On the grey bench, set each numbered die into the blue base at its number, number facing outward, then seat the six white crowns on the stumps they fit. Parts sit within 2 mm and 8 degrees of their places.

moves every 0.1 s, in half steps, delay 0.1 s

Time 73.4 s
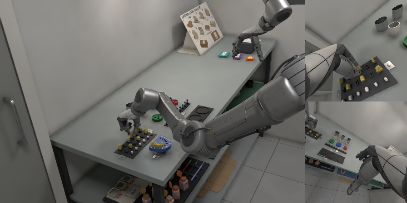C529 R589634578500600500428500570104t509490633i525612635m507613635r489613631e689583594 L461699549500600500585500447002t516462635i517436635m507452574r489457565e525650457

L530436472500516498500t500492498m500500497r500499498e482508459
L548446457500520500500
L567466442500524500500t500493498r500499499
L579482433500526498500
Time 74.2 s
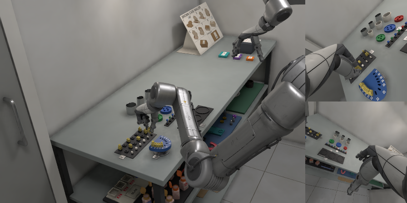C529 R590634578500600500428500570104t509490633i525612635m507613635r489613631e689583594 L486686529499600501564501424002t516463635i517436635m507452570r489455562e529664427

L555520452498518498500
L535532468498512498500t500492498e510510461
L517532485498506498500
L507524495
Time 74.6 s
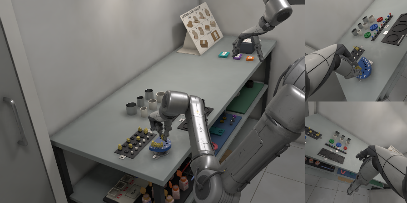C529 R590633578500600500428500570104t509490633i525612635m507613635r489613631e689583594 L496690521499600500556500417002t516462635i517436635m507452570r489455562e532667418

L503514496
hold
R501498496
hold
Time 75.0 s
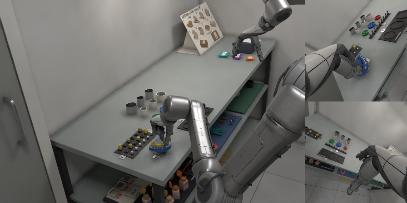C529 R589634578500600500428500570104t509490633i525612635m507613635r489613631e689583594 L497693520500600500555500417002t516462635i517436635m507452570r489455562e532667418

Lt500493498
Lt500493497
Lt500492497
Lt500492498
Lt500493498
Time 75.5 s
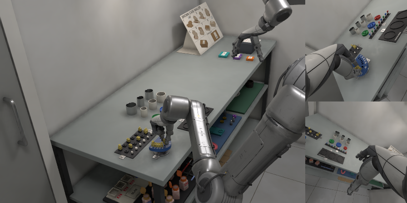C529 R589634578500600500428500570104t509490633i525612635m507613635r489613631e689583594 L497693521500600500555500417002t516462634i517436635m507452570r489455562e532667418

L499500496502502500500
L497500495504502501500t500492498
L497502495t500492498
L499502496t500493498
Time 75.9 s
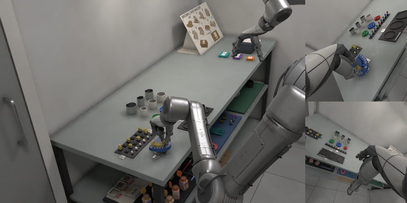C529 R589634578500600500428500570104t509490633i525612635m507613635r489613631e689583594 L496693520500600501555501416002t516462634i517436635m507452570r489455562e533667417

L498504498t500493498
L500506498t500493498
L500508498t500492498
L501508496t500492498
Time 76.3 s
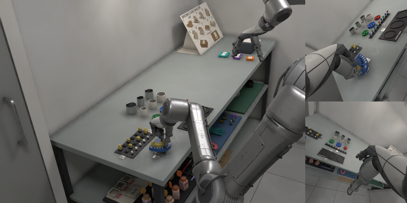C529 R589634578500600500428500570104t509490633i525612635m507613635r489613631e689583594 L496695520500600501555501416002t516462634i517436635m507452570r489455562e533668416

Lt500493498
Lt500493498
Lt500493498
Lt500493498
Lt500493498
Lt500493498
L500500498t500493498
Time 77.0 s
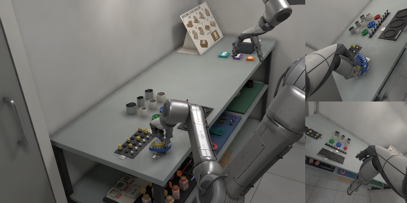C529 R589634578500600500428500570104t509490633i525612635m507613635r489613631e689583594 L496695520500600501555501416002t516462634i517436635m507452570r489455562e533668416

Lt500493498
Lt500494498i501505498
Lt500498500i500502500
L500498498t500501500i500499500
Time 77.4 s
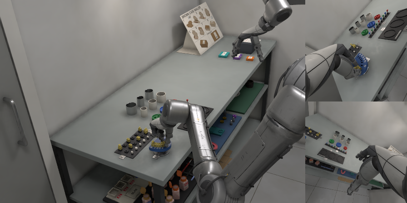C529 R589634578500600500428500570104t509490633i525612635m507613635r489613631e689583594 L496695520500600501555501416003t516463635i517435635m507452570r489455562e533668416

hold
Lt500501500i500499500
Li500499500
Lt499503500i499497500
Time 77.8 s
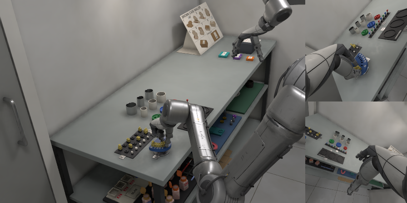C529 R589634578500600500428500570104t509490633i525612635m507613635r489613631e689583594 L496695520500600501555501416005t516464635i517434636m507452570r489455562e533668416

Li499496500
Lt500503500i500498500m500500502r500501503
Lr500501506
Lm500503505r500501506
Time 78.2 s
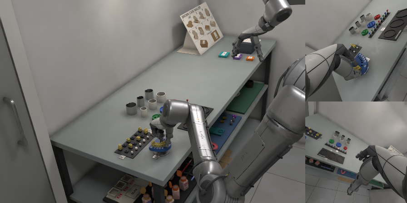C529 R589634578500600500428500570104t509490633i525612635m507613635r489613631e689583594 L496695520500600501555501416010t516467635i517431636m507453571r489455564e533668416

Lm500503505r500501505
L500496498r500501503
L500486498m500500502r500500502
L498474502500498500500m500499502
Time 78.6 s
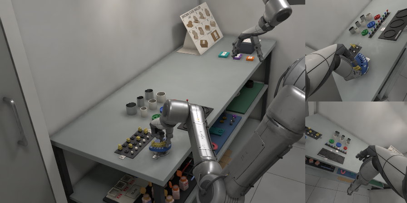C529 R589634578500600500428500570104t509490633i525612635m507613635r489613631e689583594 L496695520500600501555501416009t515468635i517431636m507456576r489457570e533668416

L488466520500492500500r500500501
L477464544500486500500t501498500i500502500m499498503
L463480570500478500500m499499502
L453496588498472500500
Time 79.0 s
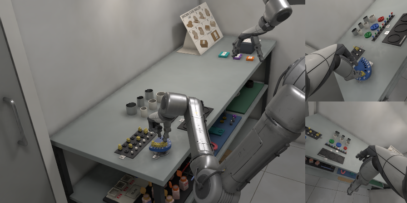C529 R589634578500600500428500570104t509490633i525612635m507613635r489613631e688583594 L493689527500600501560501420008t516467635i517432636m507454579r489457571e531665428

L449506596498468500500m500499501
L450508594500468502500
L453512588502470502500e495454603
L459516579502474502500e482442588
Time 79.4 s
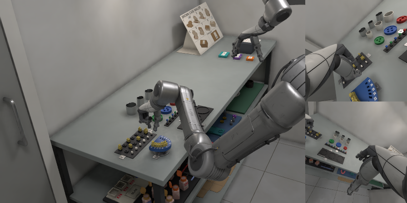C529 R589634578500600500428500570104t509490633i525612635m507613635r489613631e689583594 L482690547501600500577499436007t516466635i517432636m507453580r489457571e530657451

L468526555502480502500e489454565
L479534530502484502500e503474546
L492534511
L498524502
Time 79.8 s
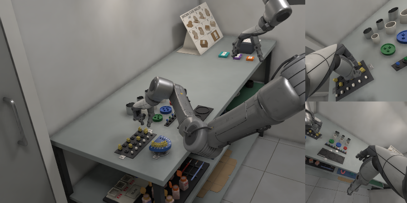C529 R589634578500600500428500570104t509490633i525612635m507613635r489613631e689583594 L476697557501600499585499447007t516466635i517432636m507453580r489457571e529651461

hold
L501504496
hold
hold
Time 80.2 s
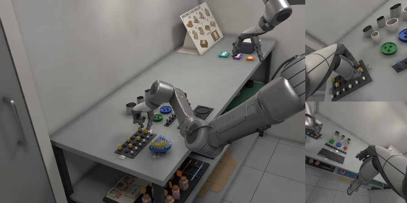C529 R589634578500600500428500570104t509490633i525612635m507613635r489613631e689583594 L476699558500600500585500447007t516466635i517432636m507453580r489457571e529651461

hold
L501506496
L501514496
L501516496
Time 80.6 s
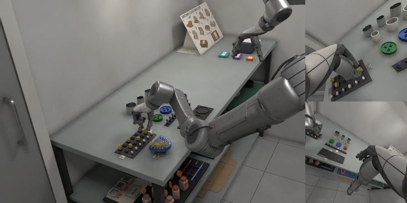C529 R589634578500600500428500570104t509490633i525612635m507613635r489613631e689583594 L476701557500600500585500447007t516466635i517432636m507453580r489457571e530652461

L500514498500498500500
hold
L500502498
hold
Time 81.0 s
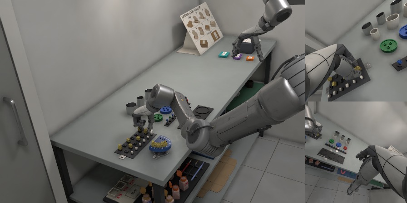C529 R589634578500600500428500570104t509490633i525612635m507613635r489613631e689583594 L476703558500600500585500448007t516466635i517433636m507453580r489457571e531652461

Lt501495500i500504500
Lt501494500i500505500
Lt501494500i500506500
Lt500496499i500504499
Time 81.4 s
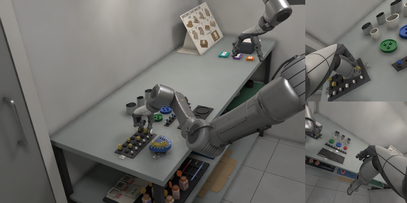C529 R589634578500600500428500570104t509490633i525612635m507613635r489613631e689583594 L476703558500600500585500448003t516463635i517435636m507453580r489457571e531652461

Lt501492497i502508497m500500497r500500498
Lt501492497r500500497
Lt501489497i501509497m500500496r500500497
Lt501490498m500500497r500500497
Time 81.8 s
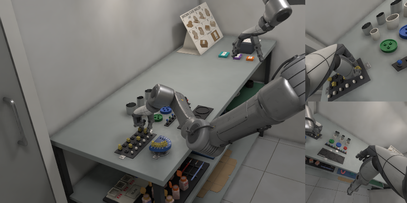C529 R589634578500600500428500570104t509490633i525612635m507613635r489613631e689583594 L476703558500600500585500448002t516463635i517436636m507453577r489456568e531652461

L501490496t501490498m500500497r500500497
L501480496t501490497m500500497r500500497
L501464494500498500500
L502446492500494500500t501490497m500500497r500499497e486488499
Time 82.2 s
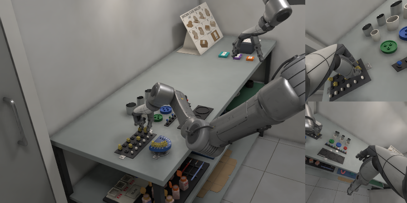C529 R589634578500600500428500570104t509490633i525612635m507613635r489613631e689583594 L476700557500600500586500448002t516462635i517436636m507452574r489456565e530652461

L510436480500488500500e476490487
L524438462500484500500t501490497m500500497r500499498e481500474
L538452443500480498500
L550470427500474498500
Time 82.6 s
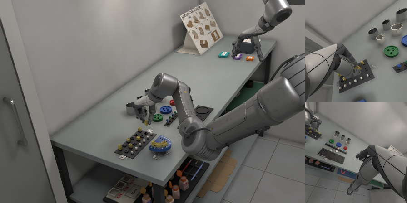C529 R589634578500600500428500570104t509490633i525612635m507613635r489613631e689583594 L480688551500600501591501458002t516462635i517436636m507452570r489455562e527653455

L554486415498472500500
L557494412498470500500t501490497r500499500
L556500416498472498500t501490497e535540458
L553506421498476498500t501490497e532536462
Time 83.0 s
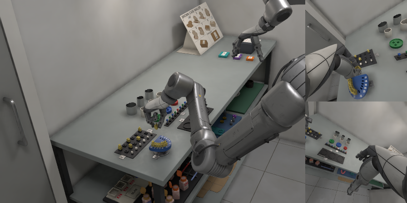C529 R590634578500600500428500570104t509490633i525612635m507613635r489613631e689583594 L492685534500600501597501477002t516462635i517436636m507452570r489454562e535663444

L540514437496482499500t501490497
L527528459496486499500t501490497
L515532479t500490497
L506528489t500490497
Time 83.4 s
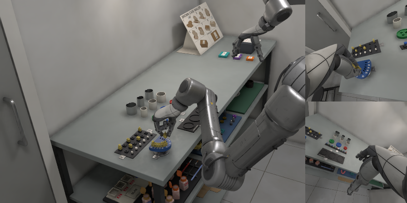C529 R589634578500600500428500570104t509490633i525612635m507613635r489613631e689583594 L498690525500600500599500487002t516462635i517436636m507452570r489454562e540668439

L501518494t500490497
Lt500490497
Lt500490497
Lt500490497
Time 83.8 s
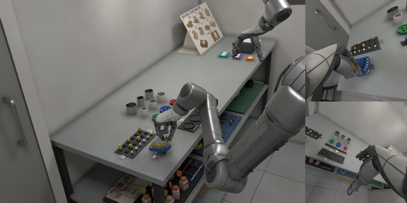C529 R589634578500600500428500570104t509490633i525612635m507613635r489613631e688583594 L499693524500600500599500487002t516462635i517436636m507452570r489454562e541669438

L500498498t500490497
Lt500490497
Lt500490497
Lt500490497
Lt500490497
L501500496502498500500t500490497
L501500494502498502500t500490497i502510497
L501502494t500490497
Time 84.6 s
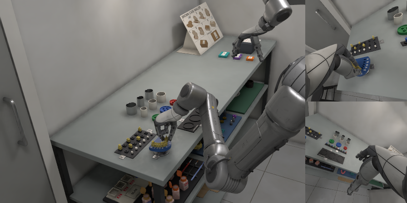C529 R589634578500600500428500570104t509490633i525612635m507613635r489613631e689583594 L499693524499600500599501488002t516462635i517436636m507452570r489454562e541669438

L499504496t500490497
L498504498t500490497
L500506498t500490497
L500506498t500490497
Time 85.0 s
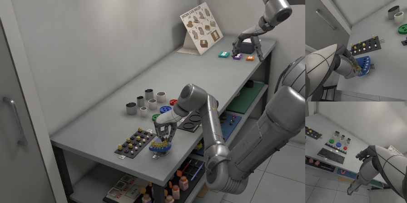C529 R589634578500600500428500570104t509490633i525612635m507613635r489613631e689583594 L498694524499600500599501488002t516462635i517436636m507452570r489454562e542669437

L500508498t500490497
L500506498t500490497
Lt500490497
Lt500490497
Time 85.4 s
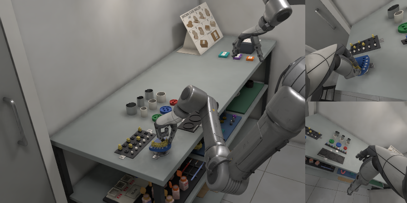C529 R589634578500600500428500570104t509490633i525612635m507613635r489613631e689583594 L498695524499600500599501488002t516462635i517436636m507452570r489454562e542669437

Lt500490497
Lt500490497
Lt500490497
Lt500490497
Lt500490497
Lt500490497
Lt500495499i500505499
Lt500501500i500501500
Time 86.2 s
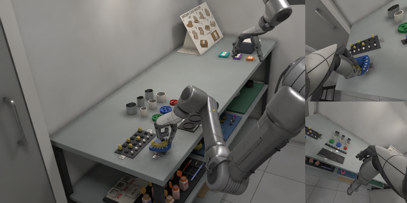C529 R589634578500600500428500570104t509490633i525612635m507613635r489613631e689583594 L499695524499600500599501488002t516462635i517435636m507452570r489454562e542669437

Li500499500
hold
Lt500501500i500499500
L501500496i500499500
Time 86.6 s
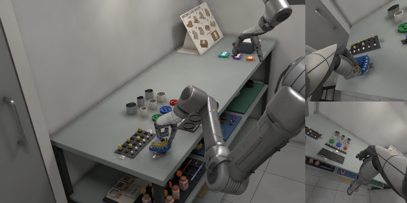C529 R589634578500600500428500570104t509490633i525612635m507613635r489613631e689583594 L499695524499600500599501488005t516464635i517434636m507452570r489454562e542669437

Lt499505499i499495499m500500501
Lt499505499i499494499m500499503r500501504
Lm500500505r500501506
Lt500501500i499500500m500500505r500501506
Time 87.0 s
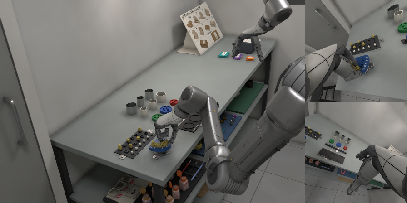C529 R589634578500600500428500570104t509490633i525612635m507613635r489613631e689583594 L499696524499600500599501488013t515469634i517428635m507452573r489455566e542670437

L498492498i500502500m500499504r500501505
L500482498m500500502
L494470507500502500500i500502500m500500502
L481460521500508500500m500500502
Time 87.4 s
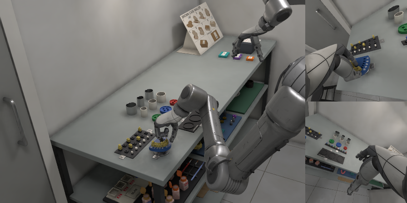C529 R589634578500600500428500570104t509490633i525612635m507613635r489613631e689583594 L498693524499600500599501487012t515469634i517430635m507452577r489456571e541669438

L465466542500516500500t501497500i500502500m500501503r500500501e461468533
L451484561500520500500t500498500e453460541
L442500574500524500500t501494498i501506498m500501499r500500498e455454548
L437504577502526498500t500499500i500502500m500500501r500501500e459452551
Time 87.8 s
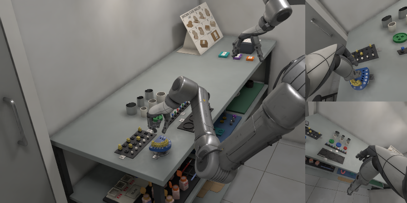C529 R589634578500600500428500570104t509490633i525612635m507613635r489613631e688583594 L489689537499600499597501474006t516466634i517433635m507453579r489456571e533661446

L437504579502528498500t500498500i500502500m499500500r500501500e463448552
L437506577502528500500t500496499i500504499m500500498r500499498e466446556
L440508573504526501500t500501501i500499501m500500501r500499501e473444560
L445514568504522501500t499500500i500500501m500500501r500500501e483444562
